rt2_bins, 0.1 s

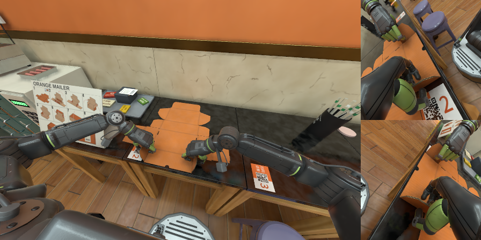R 376 23 19, 0 1 -100, -1 100 1, 10, tips 18 29 106, 18 65 107, 6 44 74, -10 40 66, -22 39 59. L 372 256 19, 0 0 -100, 0 100 0, 10, tips 18 -29 106, 18 -65 108, 6 -43 75, -10 -40 66, -21 -39 60. Base. Camera 101 21 550, 70 17 -70, 23 -97 0

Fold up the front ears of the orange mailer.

0 128 128 128 128 128 128 248 128 128 128 128 128 128 128 128 128 128 128 128 128 128 128 128 128 128 128 128 128 246 128 128 128 128 128 128 128 128 128 128 128 128 128 128 128 128 128 128
